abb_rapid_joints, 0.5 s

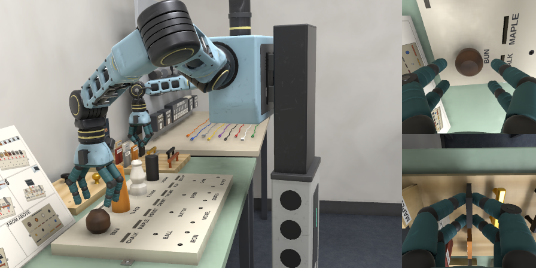R joints 72 42 -78 68 -102 84 16, 569 -295 874, 0 0 -100, -99 -16 0, 1, tips 19 -8 130, 19 9 130, -19 9 130, -19 -8 130. L joints 38 112 -61 134 -92 64 -149, 289 403 910, 0 1 -100, -100 -7 0, 60, tips 18 38 131, 19 -38 131, -19 -38 131, -19 38 131. Torso joints 710. Base. Camera -294 1182 1238, 37 -91 -19, -93 -37 -4
T_ROB_R: MoveAbsJ [71.5,42.0,-78.5,68.1,-102.4,83.9,15.9], vmax, fine, tool0;
T_ROB_R: g_MoveTo 1.2;
T_ROB_R: Set_thumb [18.8,-8.5,129.6];
T_ROB_R: Set_index [18.6,8.9,130.4];
T_ROB_R: Set_middle [-18.6,9.4,130.2];
T_ROB_R: Set_ring [-18.6,-8.1,130.3];
T_ROB_L: MoveAbsJ [38.5,111.7,-61.5,133.7,-92.1,63.5,-149.0], vmax, fine, tool0;
T_ROB_L: g_MoveTo 60.1;
T_ROB_L: Set_thumb [18.4,38.0,131.1];
T_ROB_L: Set_index [18.6,-38.2,130.8];
T_ROB_L: Set_middle [-18.6,-38.4,130.9];
T_ROB_L: Set_ring [-18.6,37.9,130.7];
Set_torso [710.2];
Set_base [0.0,0.0,0.0];

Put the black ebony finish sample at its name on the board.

T_ROB_R: MoveAbsJ [73.1,42.9,-77.9,69.9,-101.9,86.2,16.6], vmax, fine, tool0;
T_ROB_R: g_MoveTo 0.0;
T_ROB_R: Set_thumb [18.8,13.4,116.6];
T_ROB_R: Set_index [18.6,-24.4,106.0];
T_ROB_R: Set_middle [-18.6,-24.7,106.5];
T_ROB_R: Set_ring [-18.6,26.1,105.6];
T_ROB_L: MoveAbsJ [45.1,111.1,-46.1,137.3,-79.3,79.9,-148.1], vmax, fine, tool0;
T_ROB_L: Set_thumb [18.3,38.1,131.0];
T_ROB_L: Set_index [18.6,-38.8,130.8];
T_ROB_L: Set_ring [-18.6,38.2,130.7];
Set_base [-0.1,0.1,0.0];
